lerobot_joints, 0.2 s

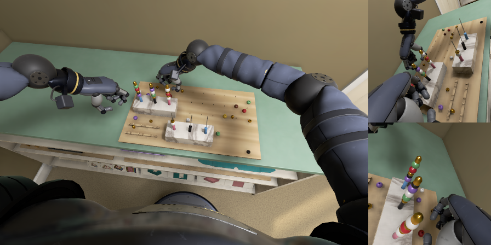R joints 74 5 -89 66 83 -47 -5, 567 136 95, -6 3 -100, 42 91 0, 14, tips 17 26 107, 17 68 108, 7 43 74, -10 40 66, -21 39 59. L joints 105 88 -118 128 91 -43 -7, 399 280 161, -5 -5 -100, -71 70 0, 10, tips 18 -29 106, 18 -65 108, 7 -44 74, -10 -40 66, -21 -39 60. Torso joints 715. Base. Head 8 60. Camera 116 9 610, 50 7 -86, 14 -99 0
{"right_j1.pos": 74.4, "right_j2.pos": 4.9, "right_j3.pos": -88.6, "right_j4.pos": 66.3, "right_j5.pos": 82.9, "right_j6.pos": -47.2, "right_j7.pos": -5.3, "right_grip.pos": 15, "right_thumb_x.pos": 17.0, "right_thumb_y.pos": 26.4, "right_thumb_z.pos": 106.8, "right_index_x.pos": 17.3, "right_index_y.pos": 68.3, "right_index_z.pos": 108.2, "right_middle_x.pos": 6.6, "right_middle_y.pos": 43.1, "right_middle_z.pos": 73.8, "right_ring_x.pos": -10.0, "right_ring_y.pos": 40.2, "right_ring_z.pos": 65.9, "right_little_x.pos": -21.4, "right_little_y.pos": 38.8, "right_little_z.pos": 59.4, "left_j1.pos": 105.3, "left_j2.pos": 88.2, "left_j3.pos": -118.2, "left_j4.pos": 127.9, "left_j5.pos": 90.7, "left_j6.pos": -43.2, "left_j7.pos": -7.1, "left_grip.pos": 11, "left_thumb_x.pos": 17.8, "left_thumb_y.pos": -28.9, "left_thumb_z.pos": 105.8, "left_index_x.pos": 17.5, "left_index_y.pos": -64.7, "left_index_z.pos": 107.6, "left_middle_x.pos": 6.7, "left_middle_y.pos": -43.6, "left_middle_z.pos": 74.0, "left_ring_x.pos": -10.2, "left_ring_y.pos": -40.3, "left_ring_z.pos": 65.7, "left_little_x.pos": -21.0, "left_little_y.pos": -38.7, "left_little_z.pos": 59.7, "t1.pos": 714.9, "forward.pos": 0.0, "left.pos": 0.0, "turn_left.pos": 0.0, "pan.pos": 8.2, "tilt.pos": 59.8}

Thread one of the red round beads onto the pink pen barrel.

{"right_j1.pos": 70.4, "right_j2.pos": 0.8, "right_j3.pos": -88.5, "right_j4.pos": 56.4, "right_j5.pos": 84.6, "right_j6.pos": -44.3, "right_j7.pos": -13.1, "right_grip.pos": 15, "right_thumb_x.pos": 17.0, "right_thumb_y.pos": 26.3, "right_thumb_z.pos": 106.7, "right_index_x.pos": 17.4, "right_index_y.pos": 68.3, "right_index_z.pos": 108.2, "right_middle_x.pos": 6.6, "right_middle_y.pos": 43.3, "right_middle_z.pos": 73.6, "right_ring_x.pos": -10.1, "right_ring_y.pos": 40.6, "right_ring_z.pos": 66.4, "right_little_x.pos": -20.8, "right_little_y.pos": 38.6, "right_little_z.pos": 59.5, "left_j1.pos": 105.4, "left_j2.pos": 88.3, "left_j3.pos": -118.1, "left_j4.pos": 127.9, "left_j5.pos": 90.8, "left_j6.pos": -43.3, "left_j7.pos": -7.1, "left_grip.pos": 11, "left_thumb_x.pos": 17.5, "left_thumb_y.pos": -29.1, "left_thumb_z.pos": 105.9, "left_index_x.pos": 17.4, "left_index_y.pos": -64.6, "left_index_z.pos": 107.5, "left_middle_x.pos": 6.7, "left_middle_y.pos": -43.7, "left_middle_z.pos": 74.1, "left_ring_x.pos": -10.3, "left_ring_y.pos": -40.3, "left_ring_z.pos": 65.1, "left_little_x.pos": -20.6, "left_little_y.pos": -38.6, "left_little_z.pos": 59.8, "t1.pos": 714.5, "forward.pos": 0.0, "left.pos": 0.0, "turn_left.pos": 0.0, "pan.pos": 8.2, "tilt.pos": 59.8}
